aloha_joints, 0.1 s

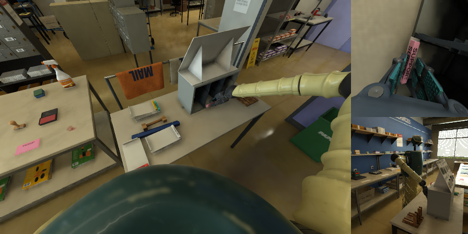R joints 105 38 42 92 -90 -22 -70, 878 -205 60, 41 30 -86, 70 51 51, 24. Torso joints 763. Base. Head 8 51. Camera 125 9 765, 62 8 -78, 14 -99 0
[1.826, 0.656, 0.735, 1.613, -1.568, -0.382, -1.226, 0.21, 0.763, 0.000, 0.000, 0.000, 0.136, 0.897]

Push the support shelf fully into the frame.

[1.822, 0.649, 0.728, 1.610, -1.636, -0.331, -1.162, 0.21, 0.763, 0.000, 0.000, 0.000, 0.138, 0.897]
